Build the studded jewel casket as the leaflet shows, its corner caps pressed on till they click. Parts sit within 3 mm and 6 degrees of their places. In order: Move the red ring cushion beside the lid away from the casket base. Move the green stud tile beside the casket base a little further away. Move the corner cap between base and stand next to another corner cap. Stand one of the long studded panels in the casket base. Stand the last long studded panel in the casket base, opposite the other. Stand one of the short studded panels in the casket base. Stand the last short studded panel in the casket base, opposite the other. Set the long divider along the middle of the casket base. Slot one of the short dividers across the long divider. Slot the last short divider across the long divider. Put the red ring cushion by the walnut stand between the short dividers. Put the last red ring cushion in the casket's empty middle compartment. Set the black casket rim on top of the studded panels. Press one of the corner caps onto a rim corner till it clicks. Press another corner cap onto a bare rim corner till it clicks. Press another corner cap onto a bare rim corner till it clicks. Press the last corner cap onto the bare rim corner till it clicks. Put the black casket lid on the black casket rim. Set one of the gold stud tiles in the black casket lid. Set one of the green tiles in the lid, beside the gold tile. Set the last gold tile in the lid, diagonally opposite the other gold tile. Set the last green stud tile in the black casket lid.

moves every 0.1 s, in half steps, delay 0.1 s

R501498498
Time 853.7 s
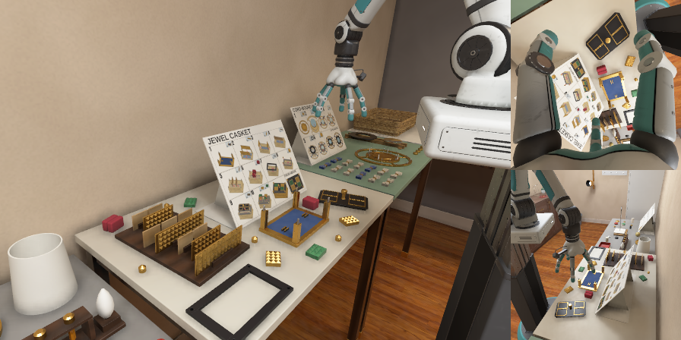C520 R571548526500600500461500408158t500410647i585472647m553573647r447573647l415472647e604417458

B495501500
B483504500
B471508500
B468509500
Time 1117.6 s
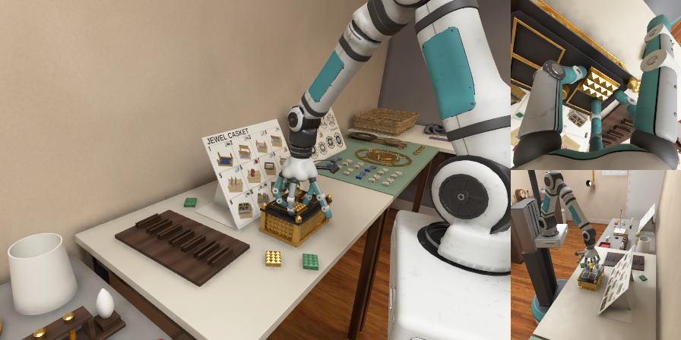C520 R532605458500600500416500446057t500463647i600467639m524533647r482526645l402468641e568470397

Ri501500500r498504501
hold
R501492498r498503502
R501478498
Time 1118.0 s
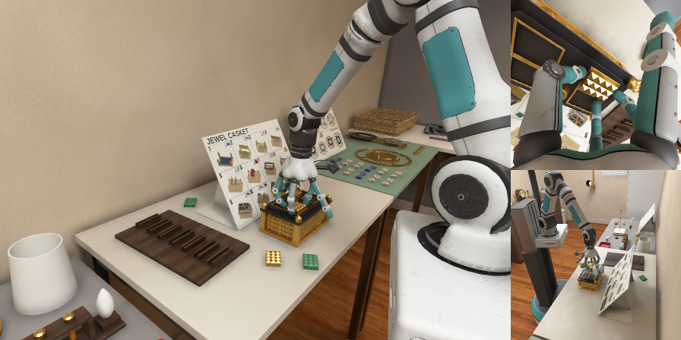C520 R532605458500600500416500446057t500463647i602467638m522531647r481528645l403468642e568470397

R502462488500494500500i503499497
R508446465500484500500i505499496r499500500l489497492
R513458434500470500500t500497500i508498494m501502500r497502500
R520492401500454500500t500495500i509497493m502503500r496504500l492498494
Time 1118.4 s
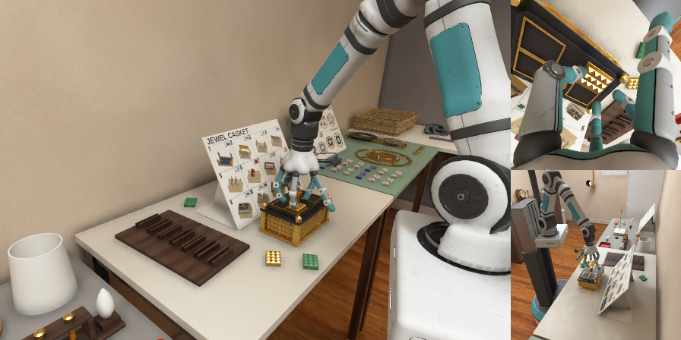C520 R533596451500600500423500437059t500462647i604466637m522531647r479530646l396466637e573465387

R521524386500446500500i505498496m502503500l492498493
R523540387500446500500i504498496l495498496
R520554406500454500500i504499496l495498495
R513570434498468499500
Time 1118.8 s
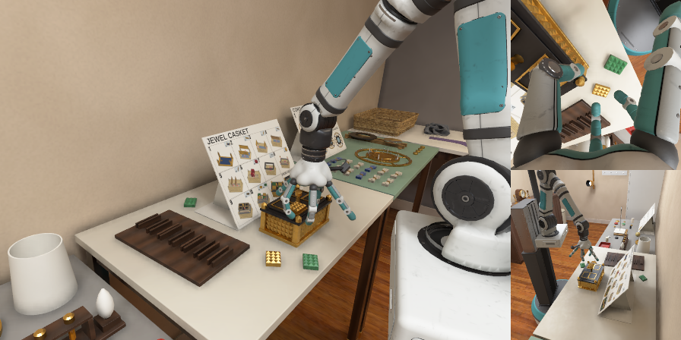C520 R537604428500600501452501412068t500458647i611464631m524534647r476534647l389464631e576462378

R508568465498482499500l497499497
R505552487
R502530496
R501512498499500502500
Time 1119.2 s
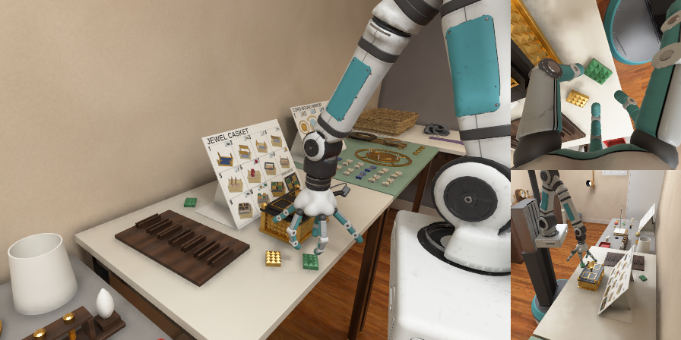C520 R538615424501600500459500409068t500458647i613464629m524534647r476534647l389464631e570465384

hold
R502498501
R502498501
hold
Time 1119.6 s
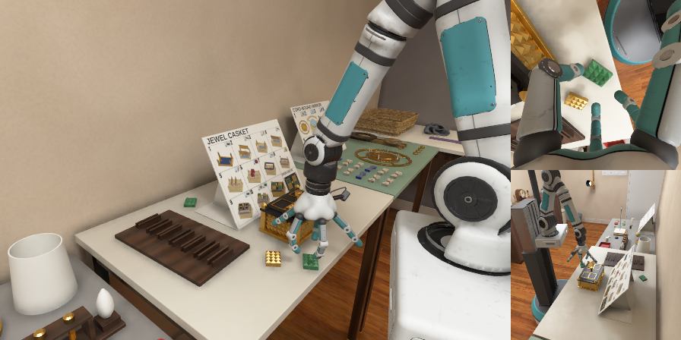C520 R538616424500600500459500409068t500458647i613464629m524534647r476534647l388464630e570465385

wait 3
R500510500
R500522500
R500538500
R502548501
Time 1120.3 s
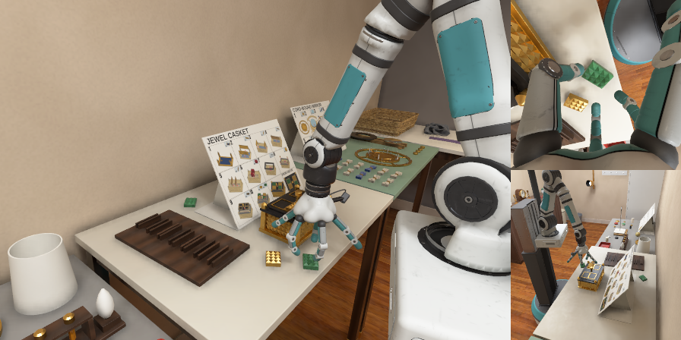C520 R538619424500600500459500409068t500458647i613464629m524534647r476534647l388464630e566467389

R503542499
R503526499
R501512498
hold
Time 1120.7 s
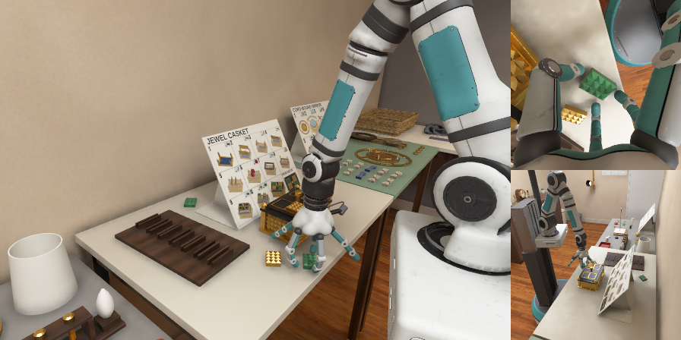C520 R538627424500600500459500409068t500458647i613464629m524534647r476534647l388464630e562470394

hold
hold
Rt500502500m499499500r501499500l499500499
Rt500506500m497496500r503496500
Rt500509500m495493500r505493500
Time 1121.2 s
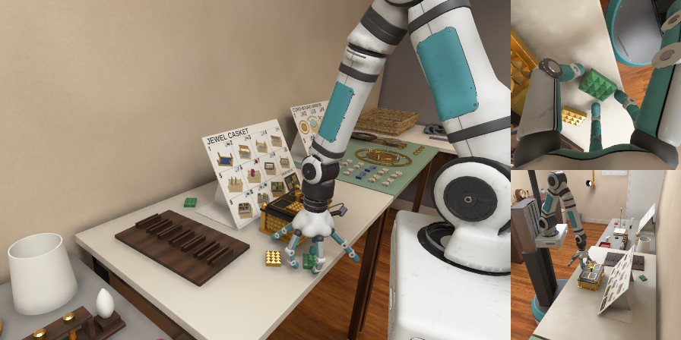C520 R538627424500600500459500409064t500460647i613464629m524532647r476533647l389464631e562470394

Rt500510500m494491500r506491500
Rt500511500m493491500r507491500
Rt500502499m499498499r500499499
Rt500505497i497501503m497495497r500499498l500500499
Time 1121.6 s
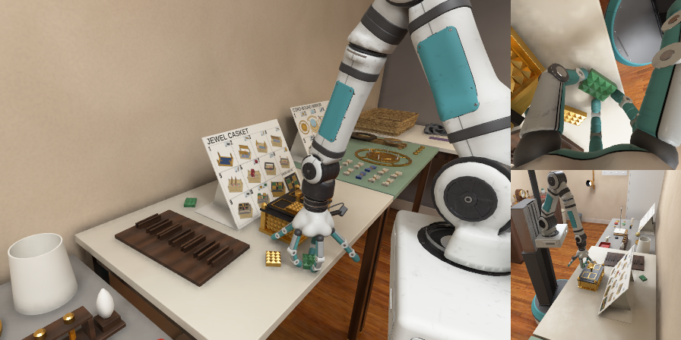C520 R538627424500600500459500409049t500467648i613464629m520528648r483524646l389464631e562470394

Rt500510494i494502505m495492495r502497497l503501503
Rt500511495i494502505m494491496r504495498l506502505
Ri494502505m494489496l506502505
Ri494502505l506502504
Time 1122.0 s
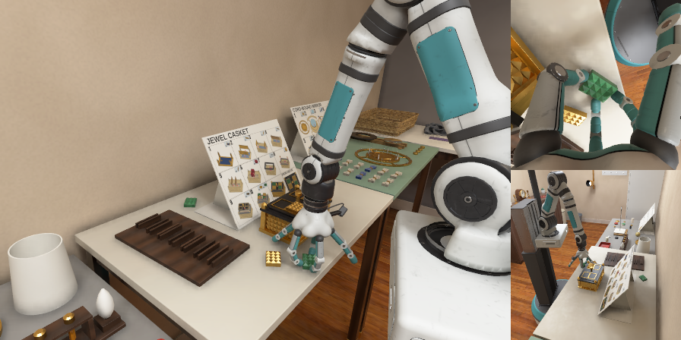C520 R538627424500600500459500409046t500469646i606466635m520529647r484522645l396466637e562470394

Ri494502505m494488496l505501504
Ri494502504l504501503
R502496501i493502504l505502503
R502486501i493502504l502501501
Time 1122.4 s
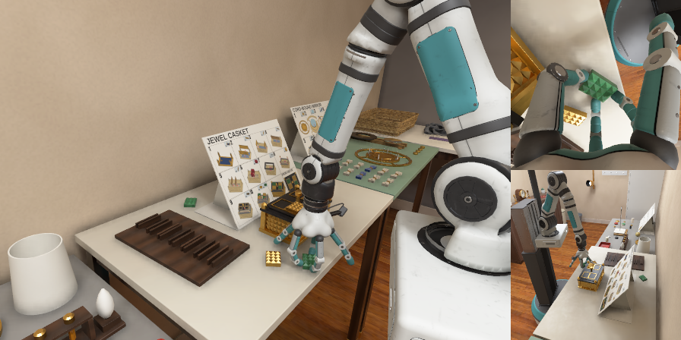C520 R538627424500600500459500409046t500469646i599468640m520529647r484522645l401468641e562470394

R502470501t500509497i493502504r503498499l501500500
R502442501i493502504l503501502
R502418501500502500500
R503398511500504500500
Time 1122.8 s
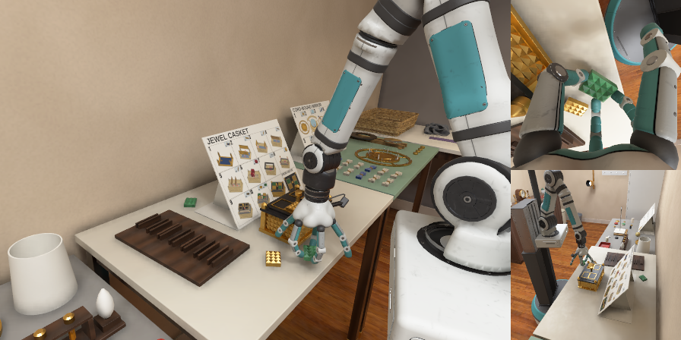C520 R538613424500600500458500409046t500469646i591471645m520529647r484522645l405469643e570465385

R506392526500508500500i498501501m494487495
R511402554500516500500
R515420581498524499500
R518446601498530499500
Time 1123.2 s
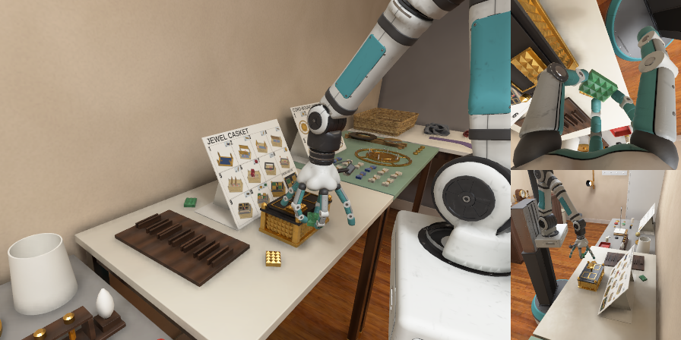C520 R541594437499600500446500416046t500469646i590471645m521528647r485522645l406469643e580461374

R518468613501532498500
R519482615501534498500
R519486615500534500500
R519496615500534500500
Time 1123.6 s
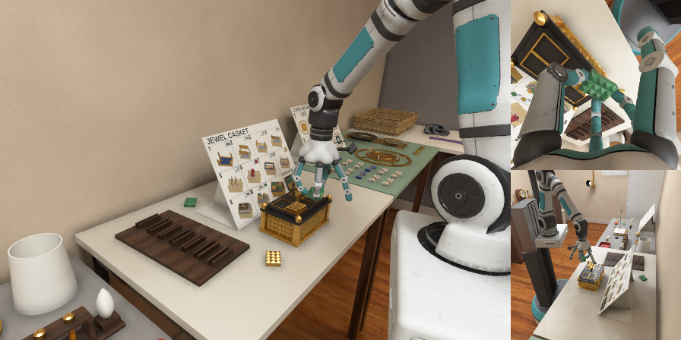C520 R544590462500600500427499432046t500469646i589471645m521528647r485522645l406469643e577464387

R520508609501532498500
R517534582503524499500
R509556550502514501500
R504552523502506501500
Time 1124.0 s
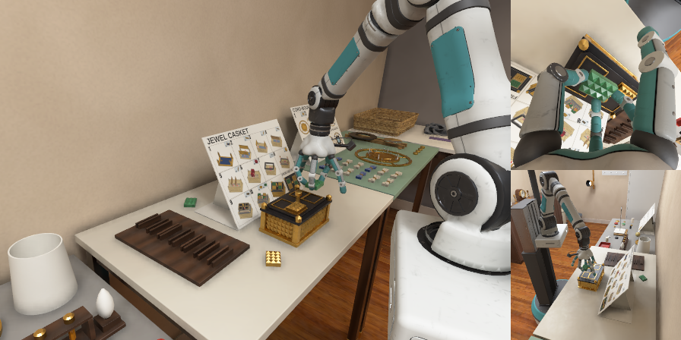C520 R547597477500600499418499443046t500469646i589471645m521528647r485522645l406469643e574471402

R502536505
R501516498
hold
hold
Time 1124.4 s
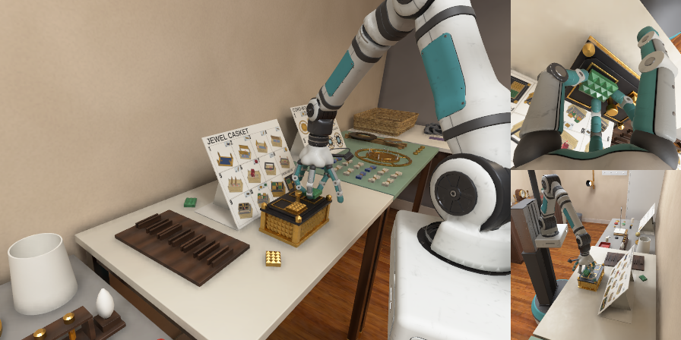C520 R547602478500600500417500444046t500469646i589471645m521528647r485522645l406469643e573473405

hold
Rm494487495r502499499l499500499
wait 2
Rm493487495l502500501
hold
